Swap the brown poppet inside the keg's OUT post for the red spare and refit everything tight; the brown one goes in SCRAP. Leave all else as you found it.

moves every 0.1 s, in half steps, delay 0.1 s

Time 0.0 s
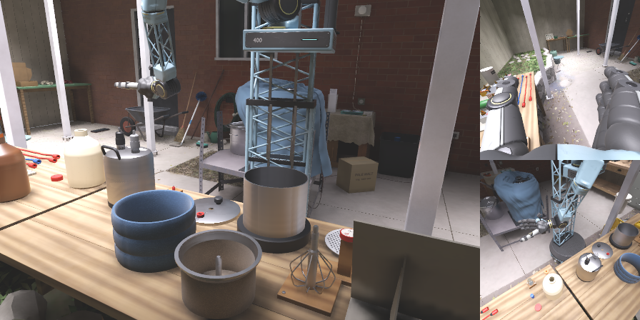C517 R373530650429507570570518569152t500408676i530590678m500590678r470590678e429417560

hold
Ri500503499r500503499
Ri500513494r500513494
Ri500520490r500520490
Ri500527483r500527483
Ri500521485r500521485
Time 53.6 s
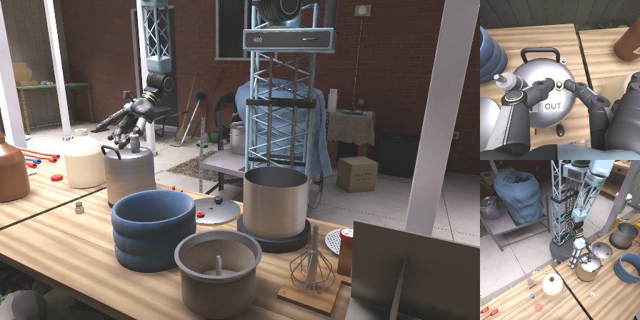C517 R393568535458572444420500560014t500479676i530625657m500516678r470621660e435405554

R502498501500498500500t500505500m500495500
Rt500501500m500497499
R499500502500500500500t500504498i500498502m500492496r500502499
R500496500t500507497i500493506m500487494r500497502e505498494
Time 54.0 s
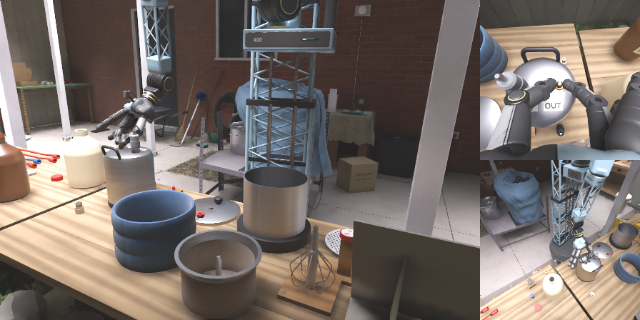C517 R393568535458572444420500560009t500482676i530625657m500514679r470621660e435405554

R501490498t500508496i500492507m500487494r500493506
R501484498t500509497i500492507m500487495r500492506
R500480500i500492506r500492506
R500476500t500508497i500492506r500492506
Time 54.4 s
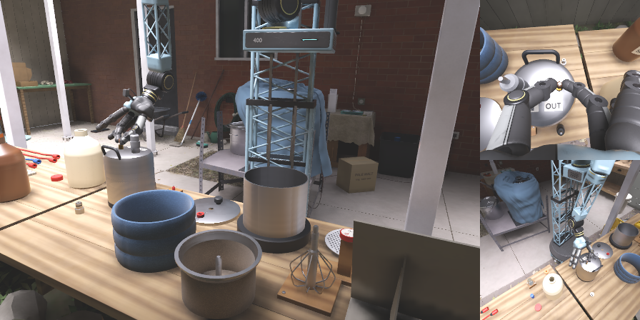C517 R393565535458572445420500560007t500483675i530615665m500513678r470613666e437402554

R500474500i500493505m500486494r500492505
R500478500i500494504r500493504
Ri500497502r500497502
Ri500498501r500495503
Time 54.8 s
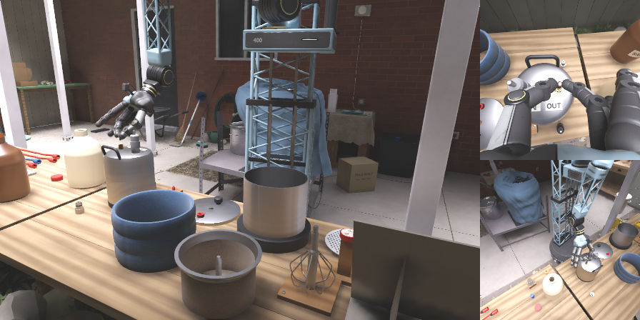C517 R393561535458572445420500561007t500483675i530608670m500513678r470605672e438399555

Ri500498501
Ri500498501r500498501
R502486501i500497502r500499500
R505468498500498500500i500496502r500499500
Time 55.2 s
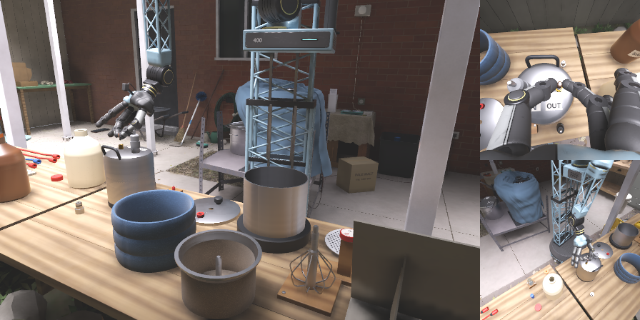C517 R393561535458572445420500560007t500483675i530605672m500513678r470602674e438398555

R521446490503492504500r500498501e528448494
R541432481505482507500r500496502e542436483
R566432468507474508500i500497501e552434473
R585446460509468509500
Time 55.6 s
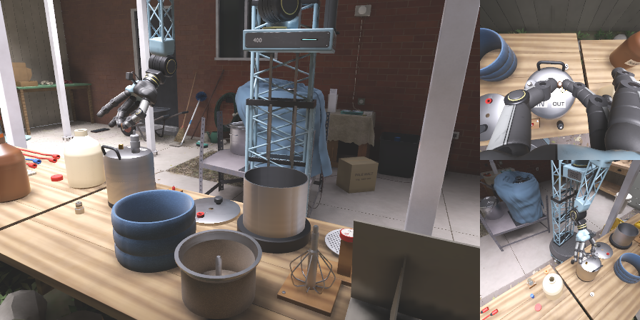C517 R399549532460572443416495554007t500483675i530601674m500513678r470599675e443389554

R597462455510466512500i500497501
R601474451510466512500i500496502r500498500
R604482450509468509500e560478448
R604490450508470506500i500497501r500498501e561484446
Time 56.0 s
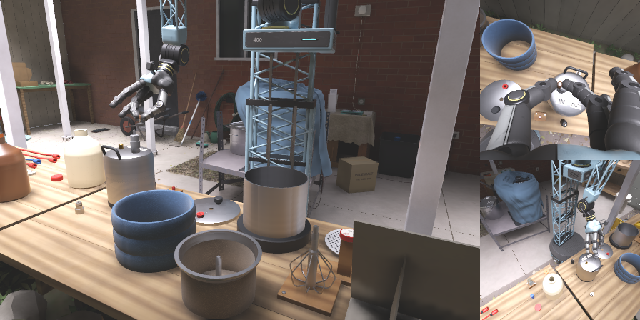C517 R419542523468573440406485532007t500483675i530597675m500513678r470596676e454379546

R604496450506474505500
R605500453504476505500
R605502453504478502500
R604504450504478500500e557498455
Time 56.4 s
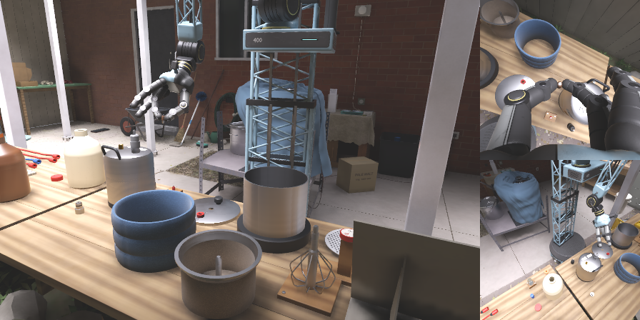C517 R441541513476575438403480513007t500483675i530594676m500513678r470595677e467377535

R603506452504482497500e558500456
R604506450500486496500e554502460
R605506453499488493500e549502466
R603508452498490490500e546502467
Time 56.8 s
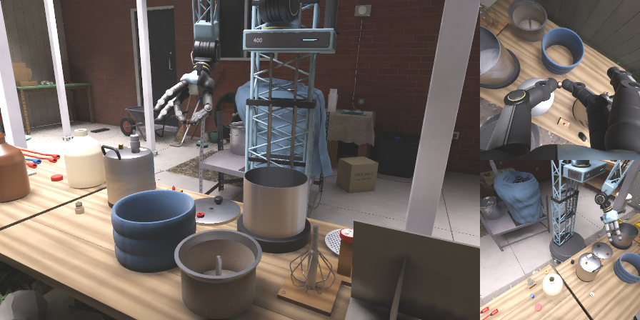C517 R463542503485576437402482501007t500483675i530595676m500513678r470595677e478377526

R604508450499492488500
R604508450497494487500
R605506453496496487500
R604506454497498485500e541510472
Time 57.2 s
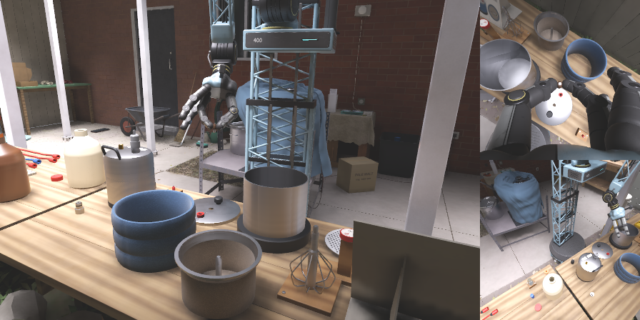C517 R485544492494576435401490497007t500483675i530595676m500513678r470595677e488377520

R601506452497498485500
R598506453497498487500
R583506461497498492500
R563502469
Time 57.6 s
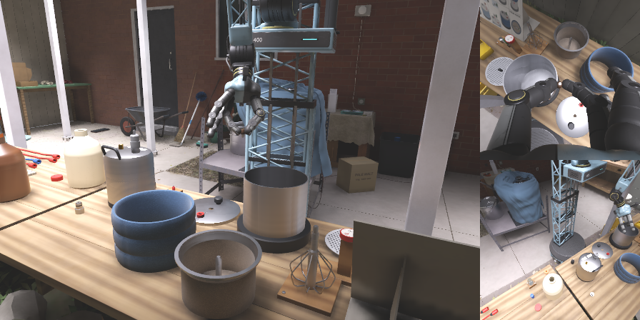C517 R506545483502575434400499496007t500483675i530595676m500513678r470595677e496379514

R537502481499500497500
R516500490
hold
hold
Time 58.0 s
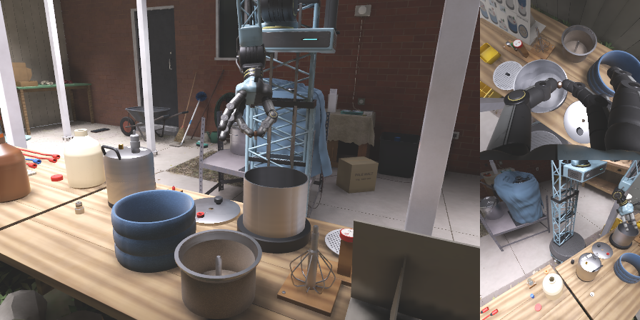C517 R512546479503574433400500496007t500483675i530595676m500513678r470595677e502380511

R503500499
R518498491e526498493
R538500483e545498487
R565508470501502503500e568504476
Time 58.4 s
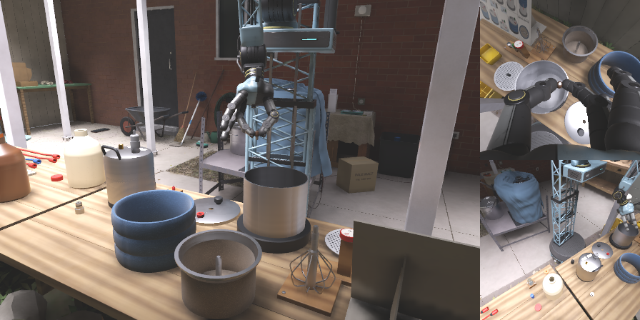C517 R516545478503574433400501496007t500483675i530595676m500513678r470595677e506380510

R584516460503504504500
R597524451504506505500
R602528449504508505500
R606530451506508505500e623518475
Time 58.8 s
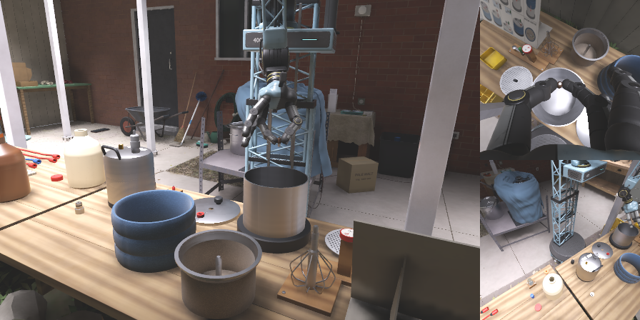C517 R534550468499576435400498500007t500483675i530595676m500513678r470595677e524383504

R603528452506508505500e625518483
R604528450504508505500e620522489
R601532451504506505500e614526493
R601532451504506505500
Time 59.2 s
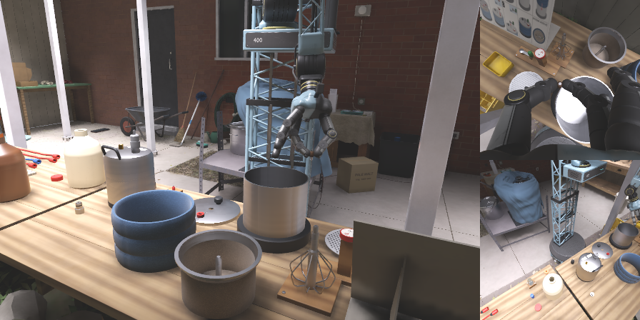C517 R556557458493578438400495505007t500483675i530595676m500513678r470595677e549387501

R601530451506508505500
R601532451506508505500
R601534451504506505500
R599538452504506505500
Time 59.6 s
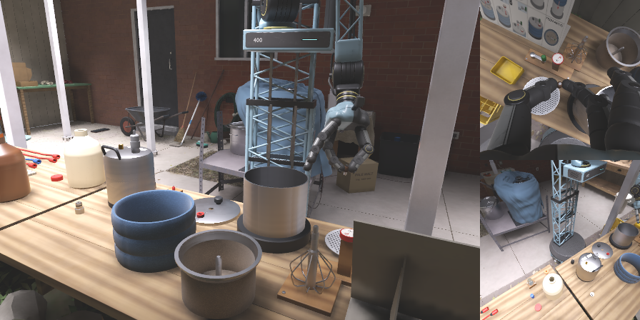C517 R577564448488580442401492509007t500483675i530595676m500513678r470595677e571394502

R597540451504508506500
R597542451504508505500e621558528
R596546452504508505500e616566532
R592550455504506505500e582572519
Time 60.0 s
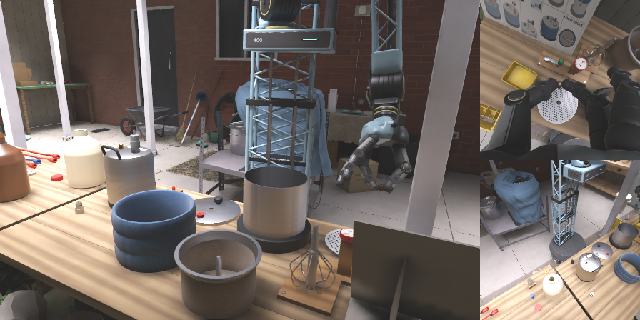C517 R597573437482582445402488514007t500483675i530595676m500513678r470595677e595406507

R589556458504506505500e541584499
R580564458504506505500e517590489
R574574461504508505500
R566582468503506504500
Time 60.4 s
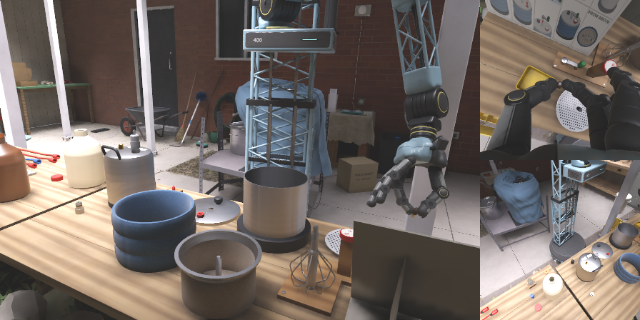C517 R615586429477583450403484519007t500483675i530595676m500513678r470595677e601425506

R550586476502504501500
R528578485500502500500
R511560492500502500500
R504534497
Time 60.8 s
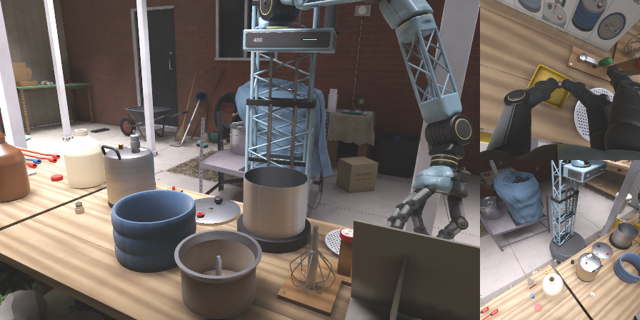C517 R622602425474584452404482521007t500483675i530595676m500513678r470595677e601445505

hold
hold
hold
hold
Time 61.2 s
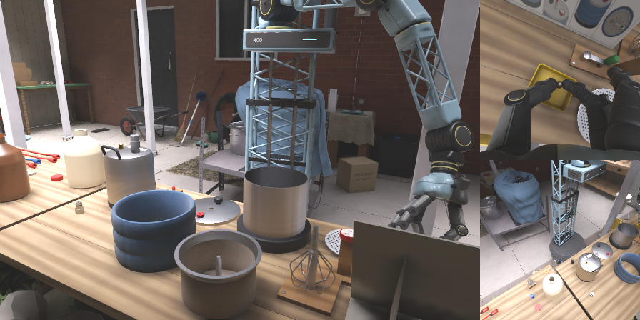C517 R622603425474583451404483521007t500483675i530595676m500513678r470595677e601447505

hold
R498516499502498505500
R498536499503498513500
R498552499502500514500
R500554500503500513500
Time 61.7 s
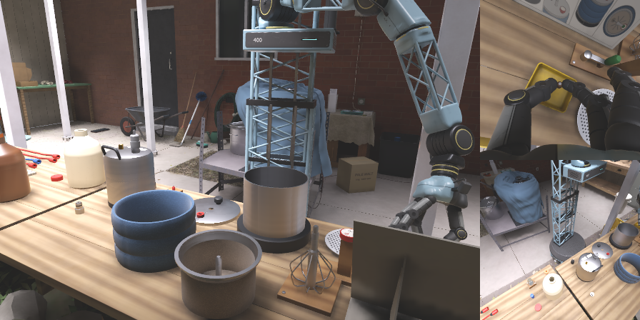C517 R622606425471583452404478520007t500483675i530595676m500513678r470595677e601452506

R499546502
R499536502t500505498m500489495
R500518500497498501500t500502500m500496499
Rt500499500m500501500
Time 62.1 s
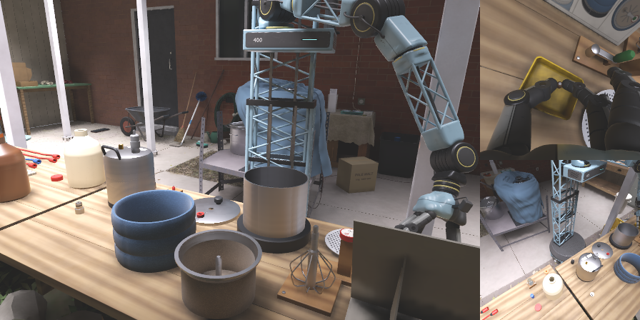C517 R622616425466582453406472520007t500483675i530595676m500513678r470595677e600465508

R500498500500500500500
R500500500t500499500m500501500
hold
Rt500497500m500503500
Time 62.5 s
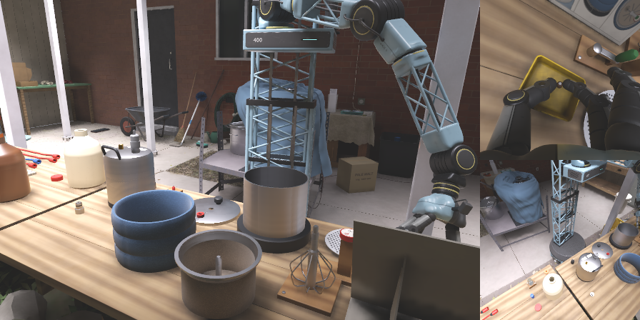C517 R622617425466581453406472520010t500482676i530595676m500515679r470595677e601467508

R500498500t500495499m500504499
Ri500504498r500504498
Rt500498500i500515492m500503500r500517491
Ri500520489r500517491
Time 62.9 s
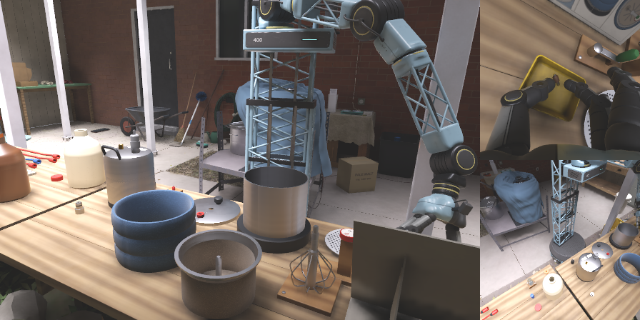C517 R622617425466581453406472520018t500478675i530597675m500519678r470597676e601467508

Ri500519488r500516490
Ri500514490r500510493
Ri500510492r500506495
R500496500r500505496
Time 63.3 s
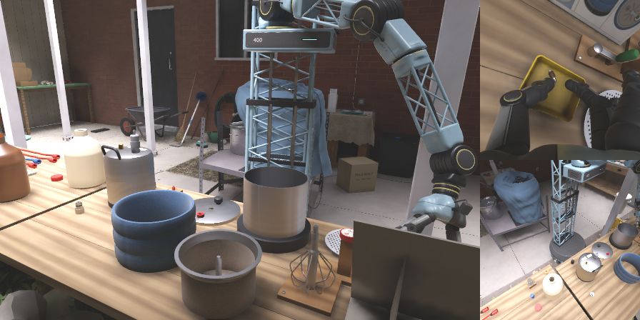C517 R622617425466581453406472520019t500477676i530617663m500520678r470615665e601467508

R500480500i500504497r500507494e509476500
R499460502r500506494
R498432504i500501499r500504496
R492410507498502499500r500504496
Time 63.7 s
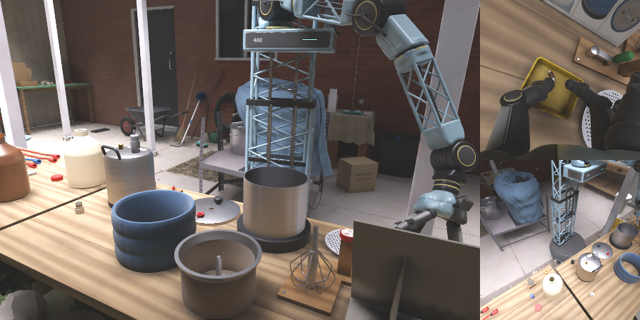C517 R622613425466581453406472520019t500477676i530625657m500520678r470622660e602462508

R483396516496504500500
R473396531495506502500t500498500m500502500
R460402547495508502500t500497500m500503500e518380514
R451414560495510502500e519388521
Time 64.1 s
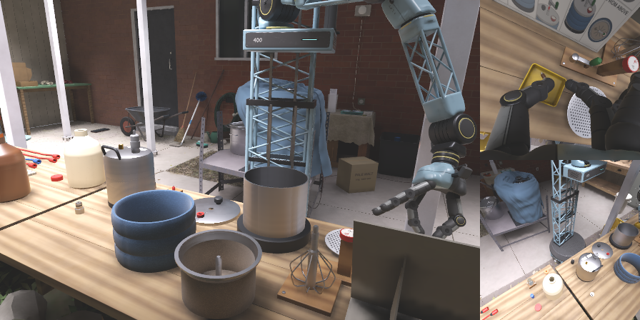C517 R619594429466580451406474522020t500477676i530624657m500520678r470621660e604439507

R441428571494512504500r500505496e520404526
R435444579492512503500e521420529
R430458584492512503500r500503497e523438530
R426468588492512503500e521448529
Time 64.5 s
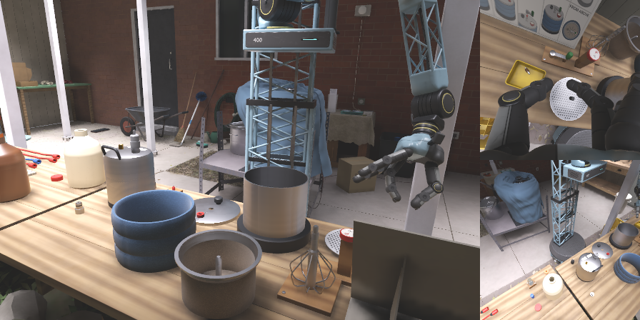C517 R606577445462577449408475531025t500475676i530624657m500523678r470625657e609414514

R425478590492512503500r500499500e520462526
R425486590492512503500e519476521
R426494592494512504500e518486518
R425496590494512504500r500501500e512498511
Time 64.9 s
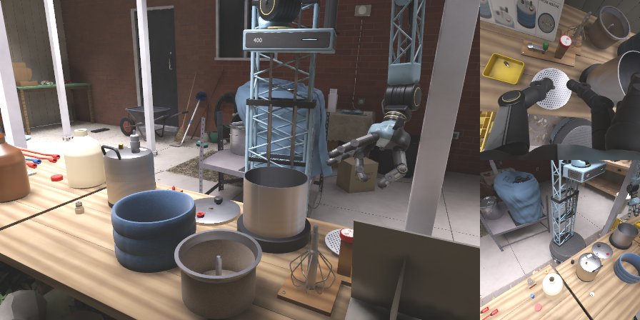C517 R593573461458574448411477538025t500475676i530624657m500523678r470624657e612409517

R424502592492510503500r500500501e513504509
R425504590492510503500r500500501
R425508590492510503500
R424508587492512503500
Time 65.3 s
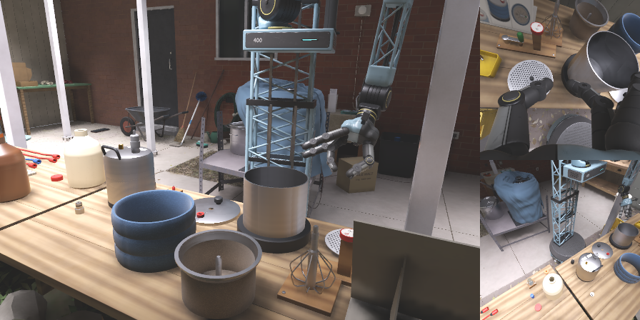C517 R577573479454571447414478545025t500475676i530624657m500523678r470625657e615409519

R420510587492512503500r500501499
R419510584492512503500
R416510581492510503500e505552491
R414512580492510503500
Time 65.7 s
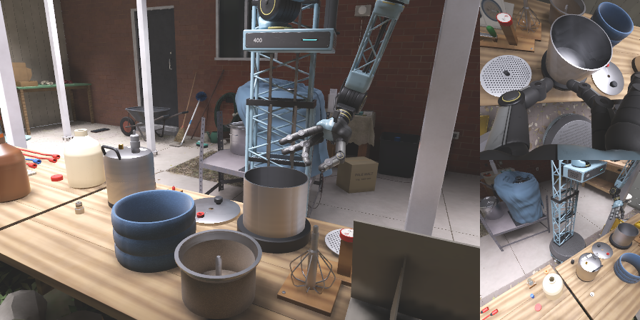C517 R561575497449567446418480554025t500475676i530624657m500523678r470623658e615416517

R414512577493510501500
R413514574491510500500
R408514570490510502500e489582483
R406516569492510503500e482588482
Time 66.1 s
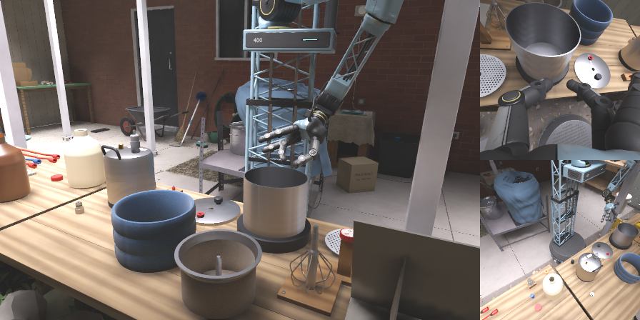C517 R541578515445563446422484561025t500475676i530624657m500523678r470623658e613433513

R406516566492510503500e476590481
R403518563493512501500e465592480
R401520557493512501500e462594483
R399520552490510502500
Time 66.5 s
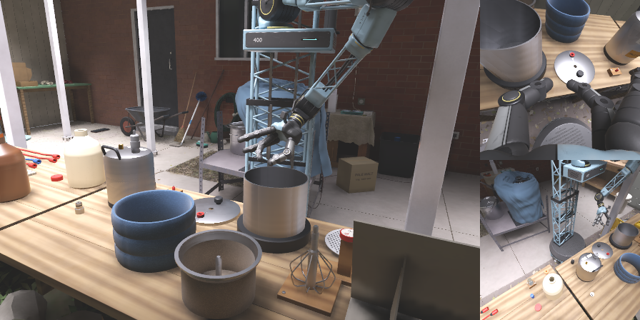C517 R521582528440560447427487568025t500475676i530624657m500523678r470623658e606452509

R397522548490510502500
R394524545493510501500e437596486
R393524538493510501500e434590489
R395524534493510501500e430584491
